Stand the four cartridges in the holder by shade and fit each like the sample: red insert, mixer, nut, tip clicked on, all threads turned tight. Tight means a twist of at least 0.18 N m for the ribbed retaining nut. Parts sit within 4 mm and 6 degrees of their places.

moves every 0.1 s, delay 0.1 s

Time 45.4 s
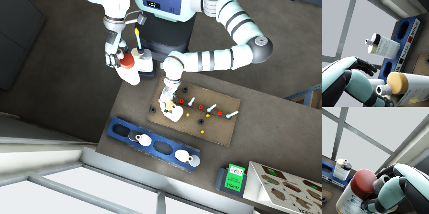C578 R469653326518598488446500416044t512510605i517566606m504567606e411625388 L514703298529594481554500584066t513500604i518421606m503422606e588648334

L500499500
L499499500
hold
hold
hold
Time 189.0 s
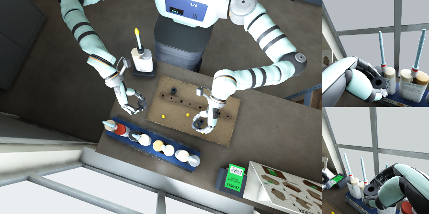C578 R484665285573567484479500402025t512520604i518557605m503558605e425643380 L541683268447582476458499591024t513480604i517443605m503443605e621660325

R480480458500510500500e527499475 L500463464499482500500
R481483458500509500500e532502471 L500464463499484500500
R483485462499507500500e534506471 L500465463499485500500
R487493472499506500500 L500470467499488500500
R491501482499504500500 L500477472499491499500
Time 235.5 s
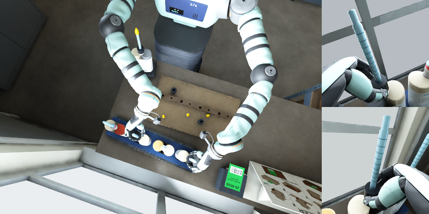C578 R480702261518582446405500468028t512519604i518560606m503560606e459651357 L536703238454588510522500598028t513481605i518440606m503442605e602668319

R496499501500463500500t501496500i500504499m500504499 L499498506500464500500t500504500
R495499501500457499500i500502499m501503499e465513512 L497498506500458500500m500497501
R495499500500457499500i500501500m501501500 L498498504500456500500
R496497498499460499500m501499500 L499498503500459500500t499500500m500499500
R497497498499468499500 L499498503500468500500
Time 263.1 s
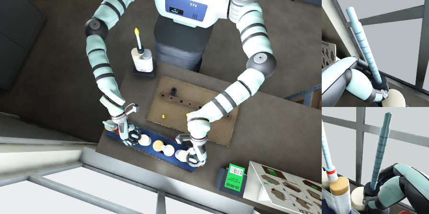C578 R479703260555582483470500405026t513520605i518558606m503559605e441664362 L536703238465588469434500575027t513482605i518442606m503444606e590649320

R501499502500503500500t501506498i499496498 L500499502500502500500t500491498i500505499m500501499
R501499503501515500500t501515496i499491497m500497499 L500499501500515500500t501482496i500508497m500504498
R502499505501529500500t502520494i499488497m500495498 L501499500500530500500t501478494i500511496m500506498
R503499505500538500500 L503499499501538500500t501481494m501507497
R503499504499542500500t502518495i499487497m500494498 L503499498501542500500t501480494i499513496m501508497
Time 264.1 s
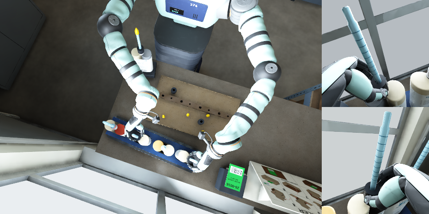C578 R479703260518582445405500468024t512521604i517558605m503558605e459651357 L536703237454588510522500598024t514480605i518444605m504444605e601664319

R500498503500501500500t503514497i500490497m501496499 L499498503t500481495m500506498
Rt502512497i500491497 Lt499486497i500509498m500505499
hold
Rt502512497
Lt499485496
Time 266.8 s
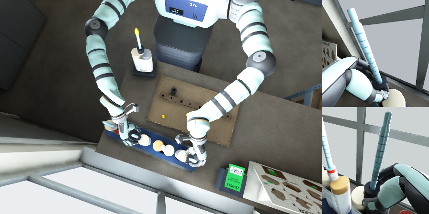C578 R479703260555582483471500404030t513518604i518560605m503560605e441664362 L536703238465588468433500574029t513482605i517440606m503440606e589647321

Rt501511497i499494498m500498498 Lt500500499i500502500m500506500
Rt502518495i499490497m500496498 Lt501492498i500506498m500503499
Ri499489497 Lt501484496i500510497m500504498
R501498503500510500500t502517495i500488497m500495499 L500498501500510500500t501481495i500511496m500504497
R502499504500525500500 L501498500500524500500i499511497
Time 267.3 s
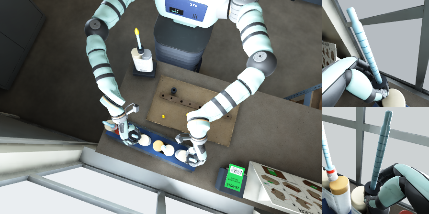C578 R479703260555582482468500405025t512521604i518558605m503558605e441662362 L536703238464588469435500576024t513480604i518442605m503443606e591647321

R503499505500535500500t502517495e518465496 L503499499500535500500t501482495i499513497m501506498
R504499505500540500500i499488497 L503499498501541500500t502481494i499514496
R504498504499543500500 L502498497500543500500
R503498503499542500500 L501498497499541501500
R503498503500535500500 L501498498499534501500
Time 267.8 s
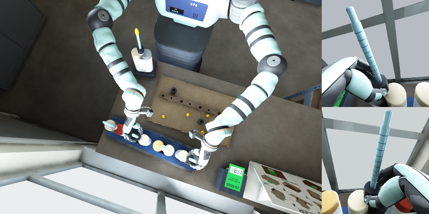C578 R479703261531582451415500447024t512522604i518558605m503558605e455649359 L536703238454589500499499600023t513479604i517443605m504444605e602658320

R502498503500519500500 L500498500499519501500
hold
hold
hold
Rt504517495m501494498 Lt499480494
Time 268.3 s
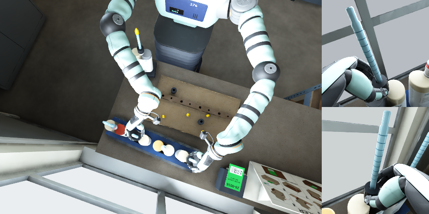C578 R479703261518581445405500469024t512522604i518558605m503558605e461649357 L536703237454588510523500597023t514479604i517443605m504444605e601663319

Rt502510498i499492498m500496499 Lt499488497i500508498m500503499
Rt500502500i500499500m500499500 Lt500498500i500501500m500501500
Rt500499500i500501500m500501500 Lt500501500i500499500m500499500
Rt500499500i500501500m500502500 Lt500501500i500498500m500498500
R499499501500494500500t500498500i500502500m500502500 L500498503500494500500t500501500i500498500m500497500
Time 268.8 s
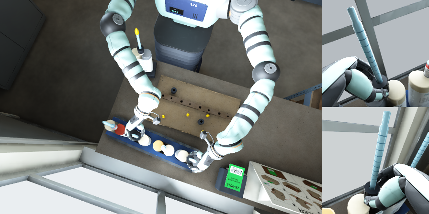C578 R479703261518582445405500469028t511520604i518560606m503560605e461649357 L536703237454588510523500597027t514482605i517441606m504443605e601663319

R498499501500480500500t500498500i500502500m500502500 L500498504500479500500t500502500i500497500m500497500
R497499501500467500500t500497500i500503500m500503500 L499498505500467500500t500504500i500496500m500495500
R495499501501460500500e464509511 L497499507501461500500e484467505
R495499500501458500500i500501500 L497499506500458500500t499501500m500497500e472472503
R497498499500459499500t501498500 L499498504499459500500
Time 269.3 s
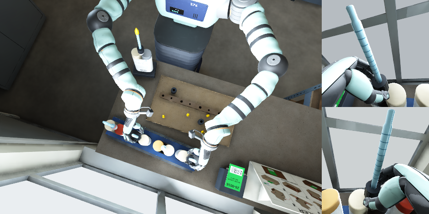C578 R479704261542583462432501426034t511517604i518564606m503564605e448650361 L536703238455588488472499596036t514486605i518437606m503438605e601651321

R498497498499463499500e486545500 L499498503500462500500
R498498499498476499500 L499499502500476499500
L499499502500491499500
R501498502
L502498503
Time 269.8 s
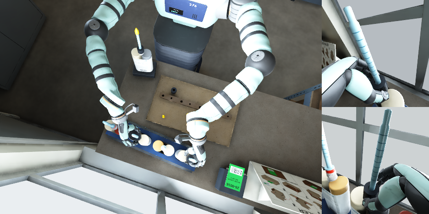C578 R479703260555582483470500404036t512516604i518564606m503564605e441664362 L536703238465588468433500575036t513485605i518437606m503437605e588646321

hold
hold
L499500501
L499500500
R501499502 L500499501
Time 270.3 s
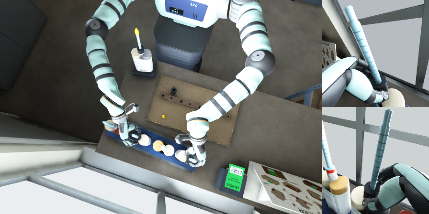C578 R479704260555582483470500405036t512516604i518564606m503564605e441664362 L536704238465588469433500575036t513485605i518437606m503437605e587646321

hold
R501498502500499500500
hold
R500499502500500500500t500504501i500494500m500495500 Lt500493500i500506500m500505500
R500498502500501500500t500510501i500489500m500489500 Li500511500m500510500
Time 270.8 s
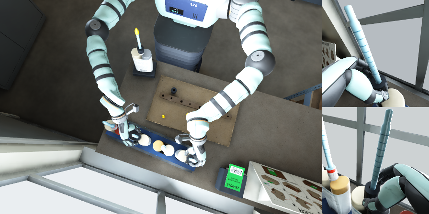C578 R479704260555582483471500404034t512516604i518562606m503563605e441665362 L536704238465588469433500575033t513484605i517438606m504438605e587646321

Rt501504500i499497500m500498500 Lt500494500i500506500m500505500
Rt501510497i499494498m501498499 Lt500499500i500502500m500505500
Rt502517495i499490497m501496498 Lt500492498i500506498m500501499
Rt502519495i500488497m500494498 Lt501484496i500510497m500504498
R500498503500507500500t502518495i500487496m500493498 L500498501500507500500t502478493i499514495m500506497
R501498504500522500500t502519495 L501498500500522500500t502479494i499513496
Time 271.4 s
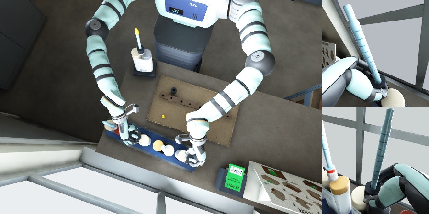C578 R479704260554582481466500406024t513521604i518557605m503558605e441663362 L536704238464588470437500577024t513480605i518443605m503443605e589647321

R502499505500534501500 L502499500500534500500i499514496
R504499505500540500500 L503499500500540500500
R503498504500542500500 L502499499500542501500t501480494
R502498504499542500500e542491485 L501498498500542501500
R502498503499537500500e545497485 L500498498499537500500
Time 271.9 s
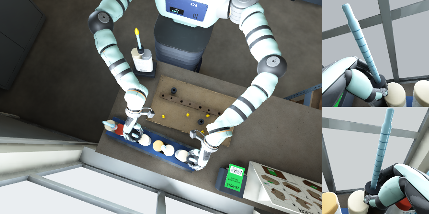C578 R479704261528582450413500451024t512521604i519557605m503558605e453650359 L536704238454589502503499600023t514480605i517443605m503444605e602657320

R502498503500522500500 L501498500499522501500
hold
R500497503500502500500
hold
R500498503 L500498503
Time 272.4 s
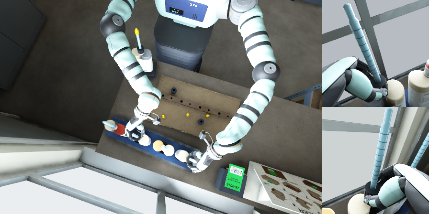C578 R479704260518582445405500469024t512521604i519557605m503558605e461650357 L536704237454588510522500597023t514480605i517443605m503444605e601663319

hold
hold
Lt499480494m501505499
hold
hold
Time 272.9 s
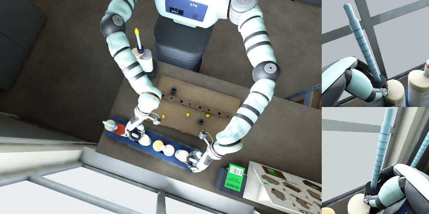C578 R480704261518582445405500469024t512521604i519557605m503558605e461650357 L536704237454588510522500597023t514480605i517443606m503444605e601663319

Rt502512497i499492498m500495499 Lt499487497i500509498m500504499
R499498502500499500500t500503500i500498500m500499500 Lt500497500i500502500m500501500
Rt500499500i500501500m500501500 Lt500501500i500499500m500499500
R499498502500497500500t500499500i500501500m500501500 L500498502500497500500t500501500
R499498501500485500500t500499500i500502500m500502500 L500498503500484500500t500501500i500498500m500498500
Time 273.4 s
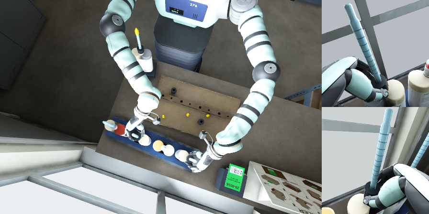C578 R479704261519582446406500467028t512519605i519559606m503560606e460650357 L536704237454588510521500598027t514482605i518441606m503442605e601662319

R498498501500471500500t500498500i500502500m500503500 L500498505500471500500t500502500i500498500m500497500
R496498501500462500500t500495500i500504500m500505500 L498498506500463500500t500504500i500495500m500495500e485464504
R496499500501458499500i499504499m500504499 L498498506500458500500
R496498499500458499500t501498500m500501500 L498497504500458500500t499502499m500497500
R498497498499461499500i499501500m500499500 L499497503500460500500t499500499
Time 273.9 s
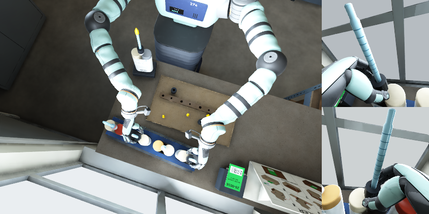C578 R479704261548583471447501415037t512515605i518564605m503565605e443656362 L536704238458588479455499589036t513486605i518437606m503437605e594646321

R498497498498472499500e495537498 L499498502499471499500
R499498501499487499500 L500498502
Ri500499500 L501498503500497500500
hold
R502498502 L501498502
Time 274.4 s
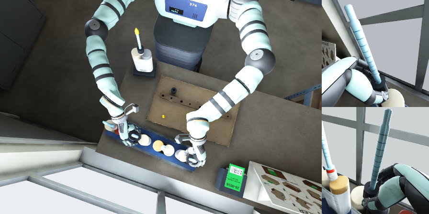C578 R479703260555582483471500404036t513515605i517564605m503564605e441664362 L536704238465588468433500574036t513485604i518436606m503437605e587645321

hold
Rt500504500i500497500m500496500 Lt500497500i500505499m500503500
Rt500510500i500491500m500491500 Lt500491500i500507499m500509500
Rt500506500i500490500m500495500 Lt500489500i500506500m500510500
Rt500502500i500495500m500497500 Lt500497500i500504500m500505500
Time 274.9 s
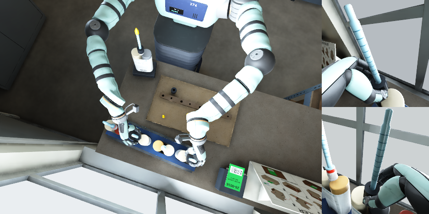C578 R479704260555582483470500404027t513520605i517559606m503559606e441665362 L536704238465588468433500575027t513481604i518441605m503442606e587645321

Rt500506498i500498499m500498499 Lt500497499i500502499m500501499
Rt501514496i500494498m500496498 Lt501490497i499506498m500503498
R501498502500504500500t502521494i500489497m501493498 L500498502500504500500t502482495i499510497m500506497
R501498504500517500500i500488496m501493497 L501498501500517500500t502481495i499510497
R503498505500531500500i499488496m500492497 L502498500500531500500i500511497m501507498
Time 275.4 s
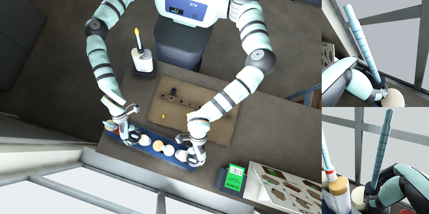C578 R479704260554582480465501406024t513521604i518558605m503558605e441664362 L535704238463588471438500578024t513480604i517443605m503443605e587645321

R504499505500539500500 L503499500501539500500t501482495
R504498504500542500500t502520494 L503499499501542500500
R503498504499542500500m501493498 L502498497499542500500t500483495
R503498503499540501500 L501498497499540501500
R502497503500527501500 L501498499499527501500
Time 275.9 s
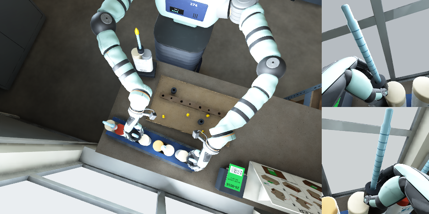C578 R479704261527581449411500454024t512521604i518557605m503558605e451652359 L536704237454589503506499600024t514480604i518443605m504443605e601655320

R501497503500511500500 L501498501499511502500
hold
L499498503500500500500
L500498503t499486496i499508498m500505498
Lt499488497i499507499
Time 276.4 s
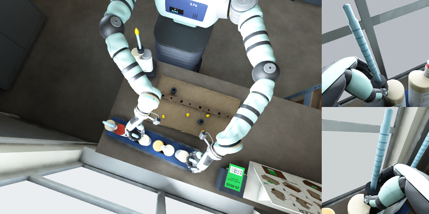C578 R479704260518582445405500469024t512521604i518557605m503558605e460652357 L536704237454588511523500597024t514480604i518443605m504443605e601662319

hold
Lm500505499
R500496502
Rt504520494
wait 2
R500497503500500500500t502512497i500493498m500495498 Lt499492498i500505499m500503499
Rt500502500i500499500m500499500 Lt500499500i500501500m500501500
Rt500499500i500501500m500501500 Lt500501500i500499500m500499500
R500497502500497500500t500499500i500501500m500501500 L500498503500497500500t500501500i500498500m500498500
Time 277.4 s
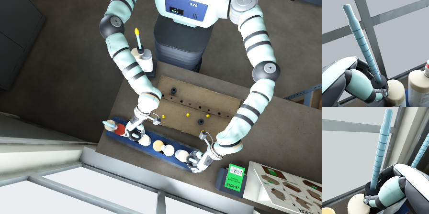C578 R480703261518582445405500469026t512520605i518558605m503559606e460652357 L536704237454588510523500597026t514482605i518443606m503443606e601662319

R498498502500484500500t500498500i500502500m500502500 L500498503500484500500t500501500i500498500m500497500
R497499501500471500500t500498500i500502500m500502500 L499498505500470499500t500502500i500497500m500497500e496468504
R496499501500462500500t500495500i500504500m500504500 L497498506500462500500t499504500i500495500m500495500e483462504
R495500501501458499500t501496500i500504500 L497498506500459500500t499503500i500496500
R495500500500458499500t501498500i500502500 L498497504500459500500t499501500
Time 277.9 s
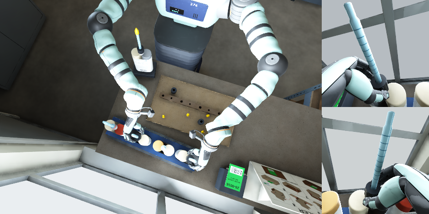C578 R479704261543583464435501424036t512516605i518564605m503564606e444655362 L536704238455588486469499595036t514486605i518437606m503437606e597647321

R496498498499461500500i500499500m500500499 L499497502499460500500t499499500
R497498498499472500500i500499500 L499498503499471499500
R500499500499487499500m500499500 L499497503500487499500
R501498502
hold
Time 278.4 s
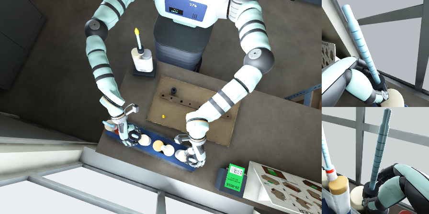C578 R478703260555582483470500404036t513515605i518563605m503564605e441664362 L535704238465588469433500575036t513485605i518436606m503436606e586644322

L501498502
hold
hold
R500500501
hold
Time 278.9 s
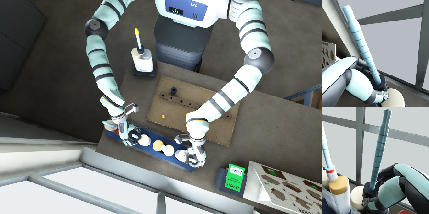C578 R478703260555582483470500405036t513515605i518563605m503564605e441664362 L535704238465588469433500575036t513485605i518436606m503436606e585644322

hold
R501498503t500501500i500499500m500499500 Lt500499500i500502500m500501500
Rt500507500i500493500m500493500 Lt500493500i500507500m500507500
Rt500508500i500491500m500492500 Lt500489500i500506500m500511500
Rt500506499i500496499m500498499 Lt500495500i500506500m500506500
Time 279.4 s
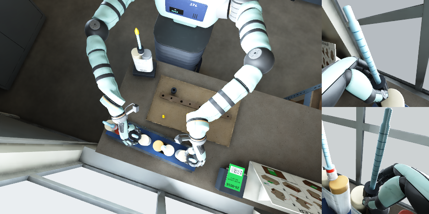C578 R479704260555582483470500405027t513519605i518559606m503558606e441665362 L535704238465588469434500575026t513481605i518441606m503442606e585644322

Rt501512497i500493498m500498499 Lt500499499i500502499m501501499
Rt502518495i499489497m501496498 Lt500491498i500506499m501503498
R501498502500503500500t502518495i499489497 L501499501500503500500t501483495i499510497m501506497
R501498503500516500500t502518494i499487496m500494498e503482500 L501498501500514500500t501482495i499510497m500506498
R502499505500529500500 L502499500500527500500t501486497i499508498m500505499
R503499506500537500500t502518495 L502499500500536501500t501484496i500509497m500506498
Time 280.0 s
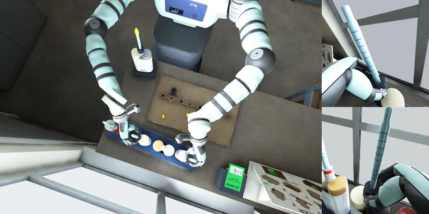C578 R478704260551582474455500411024t513522604i518558605m503558605e442657362 L535704238461589475445500584024t513479604i517443605m503443605e592645321

R504498505500542500500e531477490 L502499500500539501500t501482495i500511497m500507498
R503498504500543500500e541485486 L501499499500539500500t501481494i500512496
R503498503499541500500 L501498499500537500500i499512497
R502498503499529500500 L501498500499526501500t500481494
R501498504500513500500 L501498501499512501500
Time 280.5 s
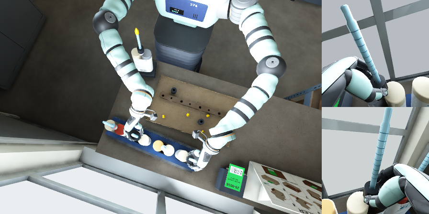C578 R479704261524582447409500459024t512521604i517558605m503558605e457649358 L536704238454589503506499600023t514479604i518443605m503443605e601656320

hold
hold
Lt498485496i500509497m501504498
R500498502 Lt498486497i500508498m501504499
Rt502513497i500491498m500496499 Lt499490498i500506499m500503499
Rt500504500i500497500m500499500 Lt500497499i500502500m500501500
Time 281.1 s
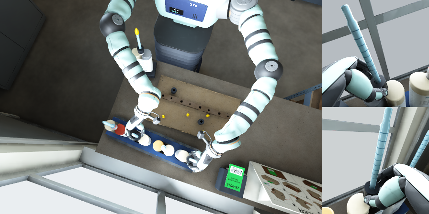C578 R479704261518582445405500469024t512521604i517558605m503558605e460649357 L536704237454588507516500599024t514480605i518443605m503443605e602659319

R499498502500499500500t500499500i500501500m500501500 Lt500500499i499500500m499500500
Rt500499500i500501500m500501500 Lt500501500i500499500m500499500
R499498502500497500500t500499500i500502500m500502500 L499498503500496500500t500501500i500498500m500498500
R498498501500484500500t500498500i500502500m500503500 L499498504500484500500t500502500i500497500m500497500
R497499500500469500500t500496500i500504500m500503500 L499498505500472500500t499504500i500495500m500495500e490469505
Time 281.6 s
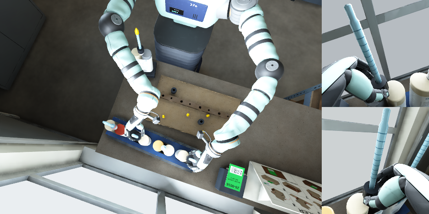C578 R479704261521582447407500464029t512519605i518561605m503560605e459649357 L536704238454588505510500600029t515483605i518441606m503441605e602659319

R496499500501460499500m500502500 L498498505500464500500e477465505
R496499500501456499500i500501500 L498498505500460500500t498501500
R497498498499457499500m500501500 L499498504500460500500
R498496497498461500500 L500497502499463499500
R499497499498475500500m501501500e496535498 L500498502499476499500
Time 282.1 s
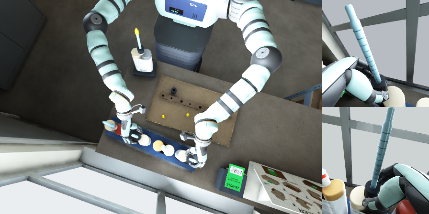C578 R479704260552583479462500407035t512516605i518564605m503563605e441660362 L536704238462588471440500580036t513485605i518436606m503437605e587643322

R500499501499490499500
Rt501500500 L501498503500498500500
R502498503
hold
hold
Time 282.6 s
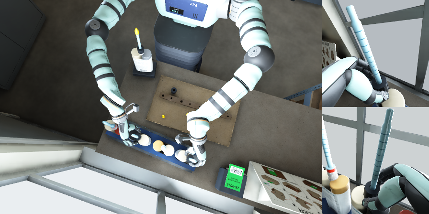C578 R479704260555582483471500404036t513515605i518564605m504563605e441665362 L536703238465588468433500575036t513485605i518436606m503437605e584642322

hold
Rt500505500i500495500m500496500 Lt500495500i500506500m501505500
Ri500489500m500490500 Lt500489500m501510500
Rt500505500i500494500m500490500 Lt500494500i500507500m500505500
Rt500502500i500499500m500498500 Lt500501500i500507500m500503500
